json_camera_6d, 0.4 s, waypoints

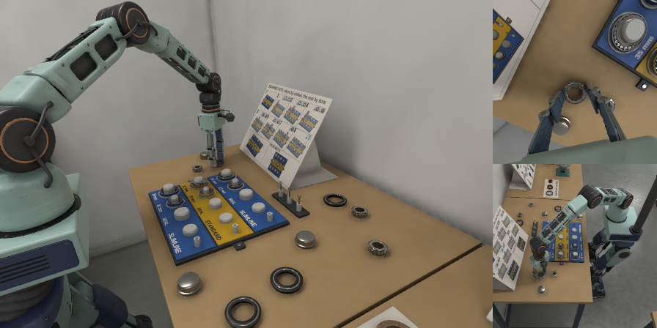R -112 -23 1106, 6 91 40, -32 40 -86, 53. Base. Camera 435, -6 -91 -40
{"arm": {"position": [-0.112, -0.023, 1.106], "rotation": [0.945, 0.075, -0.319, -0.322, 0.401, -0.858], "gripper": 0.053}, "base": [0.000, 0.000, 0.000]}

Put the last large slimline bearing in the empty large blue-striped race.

{"arm": {"position": [-0.118, -0.046, 1.088], "rotation": [0.945, 0.075, -0.319, -0.322, 0.401, -0.858], "gripper": 0.043}, "base": [0.000, 0.000, 0.000]}
